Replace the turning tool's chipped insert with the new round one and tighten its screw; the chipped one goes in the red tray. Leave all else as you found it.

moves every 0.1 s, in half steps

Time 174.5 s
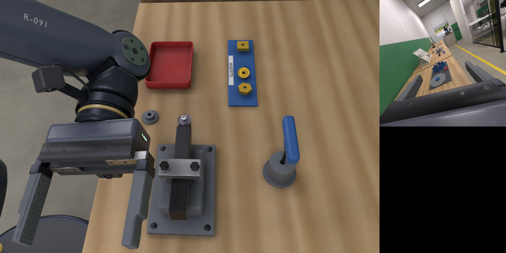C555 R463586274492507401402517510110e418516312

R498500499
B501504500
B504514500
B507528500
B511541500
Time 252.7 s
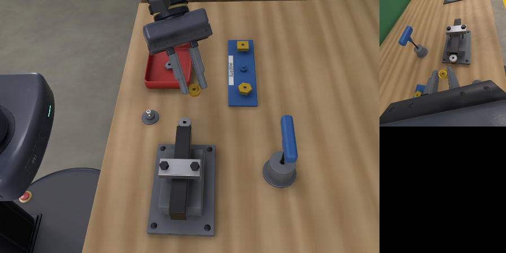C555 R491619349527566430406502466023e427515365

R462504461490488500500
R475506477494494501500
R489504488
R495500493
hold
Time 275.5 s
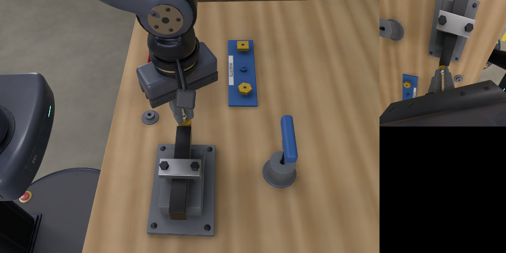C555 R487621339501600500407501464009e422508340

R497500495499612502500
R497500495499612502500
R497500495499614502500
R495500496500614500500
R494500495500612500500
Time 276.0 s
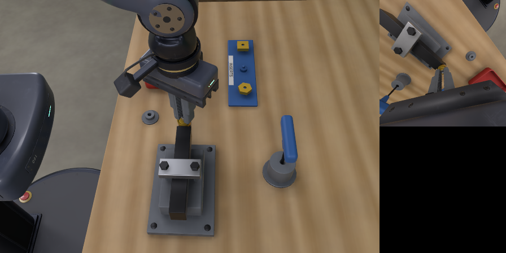C555 R488621339501600500422501563008e422508340

R494500495500612500500
R495500496500612500500
R497500497502610501500
R497500497502614501500
R497500497500612500500
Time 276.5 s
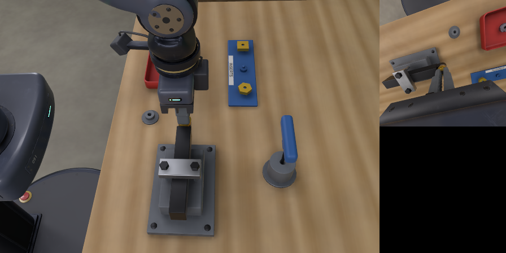C555 R488621338500600500515500599007e422508340

R497500497500612500500
R497500497500614500500
R495500496500614500500
R495500496500612500500
R495500496500614500500
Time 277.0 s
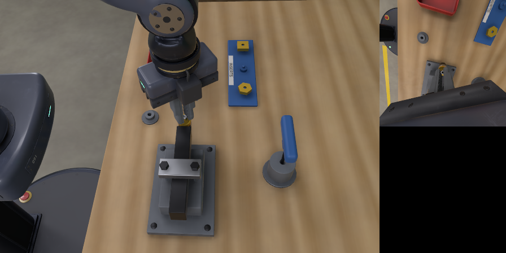C555 R488621338500600499593500537007e422508340

R495500496500610500500
R495500496500614500500
R495500496500614500500
R495500496500614500500
R495500496500612500500
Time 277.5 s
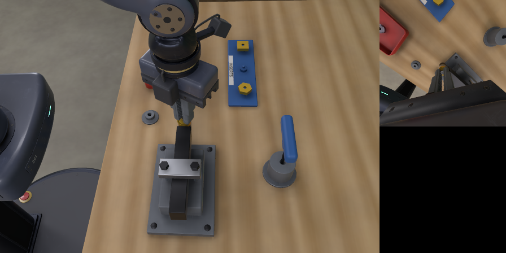C555 R488621338500600500578500438007e422508340

R495500496500610500500
R495500496500598500510
R495500496500522500508
R494500498500438500500
R497498500500396500500
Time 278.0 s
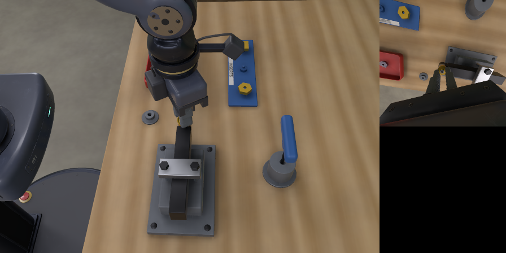C555 R487621338500600500542500409015e422508340

R500498500499390502500
R500500500499388502500
R498500499500388500500
R498498499500390500500
R498498499500390500500
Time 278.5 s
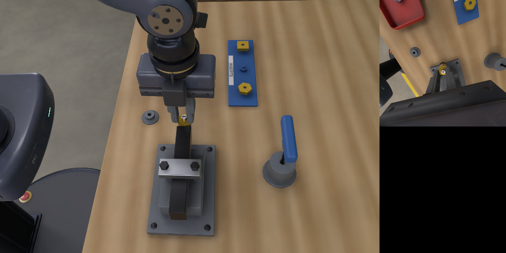C555 R487621338500600500600500501015e422508340

R498500499500390500500
R498500499499388502500
R498498499499388502500
R500498500500388500500
R498498499500388500500
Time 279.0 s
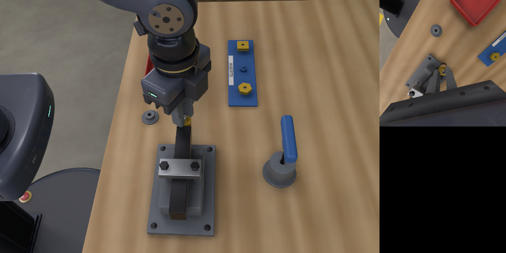C555 R487621338500600499550501587015e422508340

R498500499500390500500
R498500499499388502500
R498500499499392502500
R500498500500390500500
R498498499500388500500
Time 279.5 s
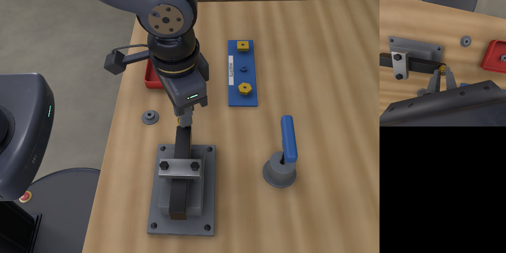C555 R487621338500600499451501587015e422508340

R498498499500388500500
R498500499500390500500
R500500500500388500500
R500500500499390502500
R500498500499388502500
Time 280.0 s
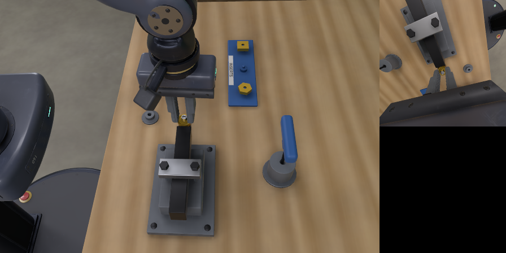C555 R487621338500600500400500501015e422508340

R498498499500388500500
R497498500500388500500
R497500500500388500500
R498500499500390500500
R498500499500398500500
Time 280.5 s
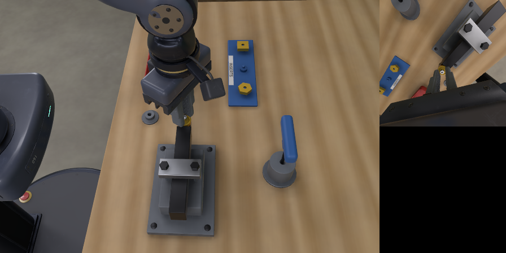C555 R487621338500600500449500414015e422508340

R498498499500436500500
R498498499500478500500
hold
R498500499500500500484
hold
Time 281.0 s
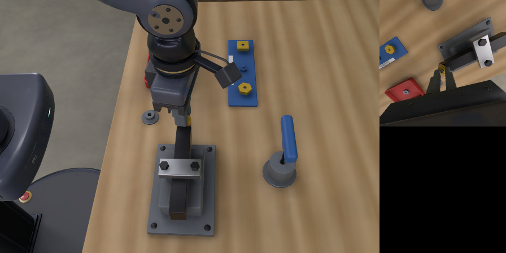C555 R487621338500600500476500403011e422508340

hold
hold
hold
hold
R498500496500548500500
R498500496500594500500
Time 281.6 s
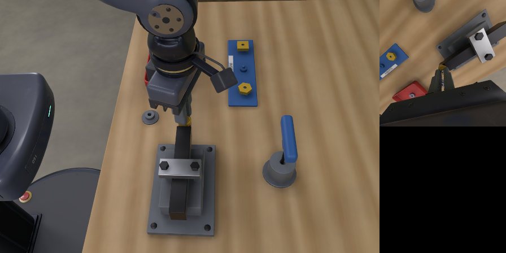C555 R487621339500600500454500411008e422508340

R498500496500610500500
R498500496500612500500
R498500496500612500500
R497500495500612500500
R497500495499612502500
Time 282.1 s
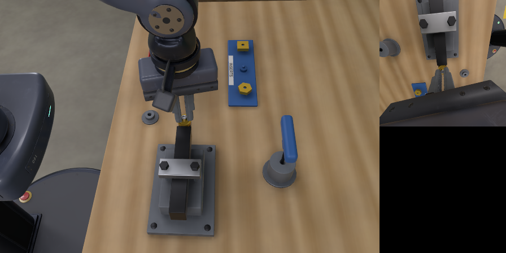C555 R488621339500600500400500496008e422508340

R497500495499610502500
R495500496499610502500
R494500495500612500500
R494500495500614500500
R494500495499612502500
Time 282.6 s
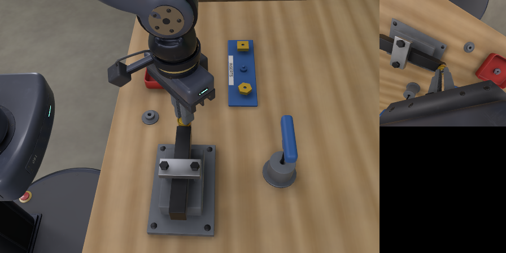C555 R488621339501600501437500578008e422508340

R494500495500612503500
R493500496500612503500
R493500496500612503500
R493500496500610503500
R494500498500612503500
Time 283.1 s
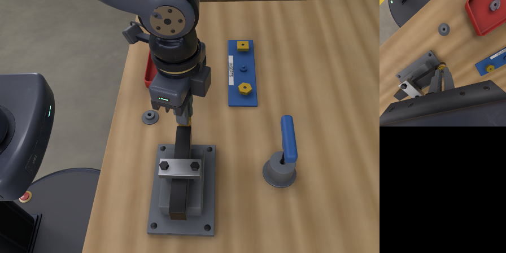C555 R488621338500600500535500594008e422508340

R494500498500612500500
R493500499500610500500
R493500499502612501500
R494500501502612501500
R494500501502612501500
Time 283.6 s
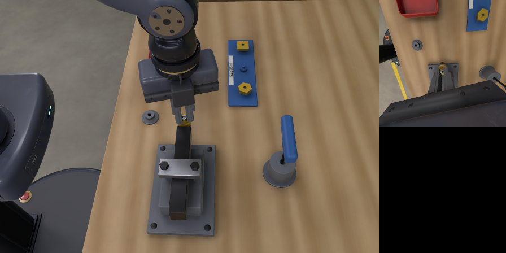C555 R488621338500600500599500517008e422508340

R496500499500612500500
R496500499500614500500
R496500499500614500500
R497500500500612500500
R497500500500610500500
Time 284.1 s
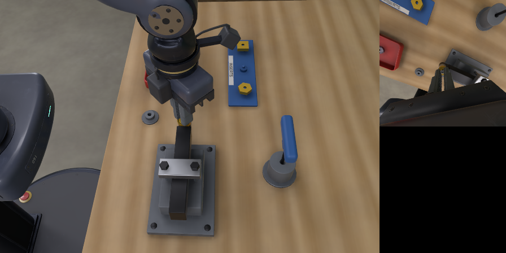C555 R487621338500600500555500416008e422508340

R497500500500602500510
R498500499500562500507
R498498499500524500500
hold
hold
hold
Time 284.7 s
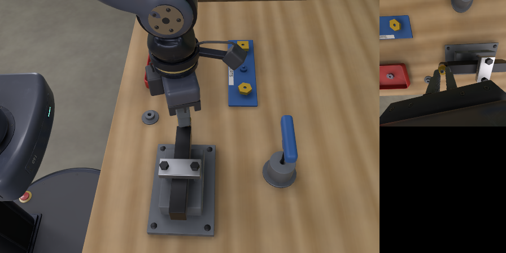C555 R487621338500600500519500402015e422508340

R500480497501498498500
R505462494501490498525
R531452484500460500500
R561454472499428502500
R580460465500410500500
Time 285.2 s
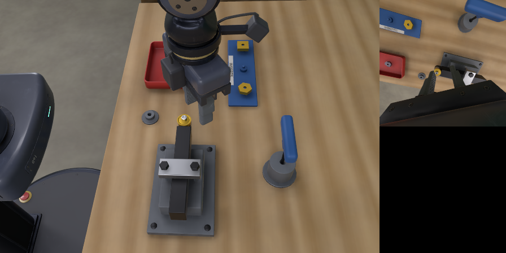C555 R494612335500600500547500412038e422509339

R586468461500404500500
R588476461500406500500
R591484461500414500500
R591492461500428500500
R584500463500442500500
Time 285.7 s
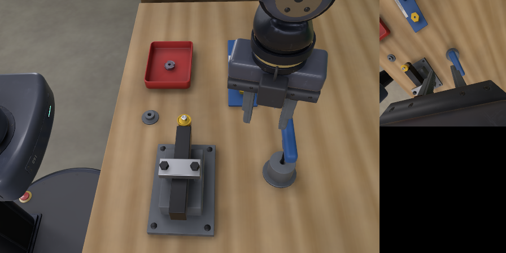C555 R519607325499600500596501474040e440520334

R557504474498462499500
R535502485500478497500
R516500493501490498500
R505500497500496500500
hold
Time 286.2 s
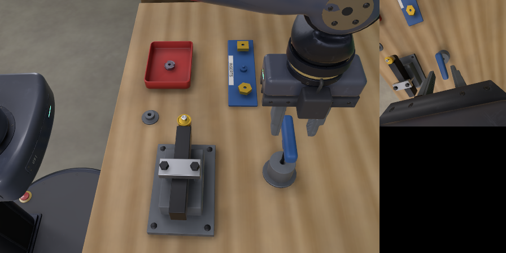C555 R529608321499600500600501494040e448527332

R498498499
hold
hold
hold
hold
R497498500
hold
hold
R497498500
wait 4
R496514502498500496488
R496530502498500493500
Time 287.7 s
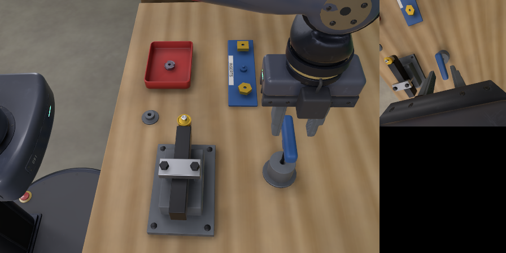C555 R529609321500600500600500494034e447527332

R496544502
R498548499500500497500
R498544499
R498532499
R498518499
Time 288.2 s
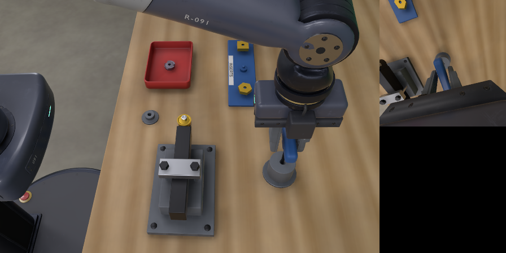C555 R528620321503600499600497494028e449529332

hold
hold
R497496500500500500471
R497498500
hold
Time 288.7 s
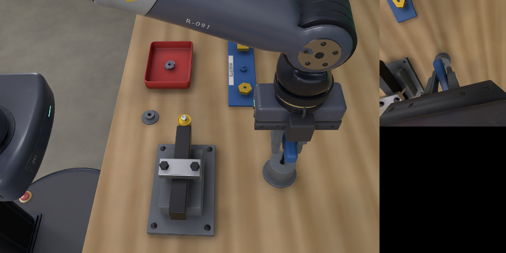C555 R528621321503600499600497494022e449529332

hold
hold
hold
R496478499500490500500
R494456498500476500500
R493444499497450500500
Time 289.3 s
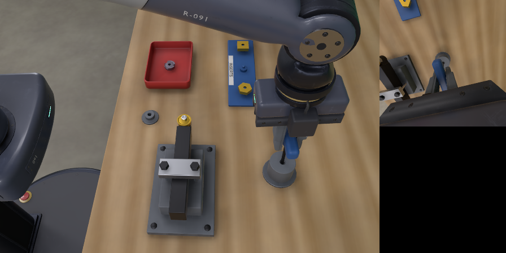C555 R528617321503600499600497503017e448527332

R494442501496426502500
R492446501497408503500
R490452502497396503500
R482462506499394502500
R476472511499394502500
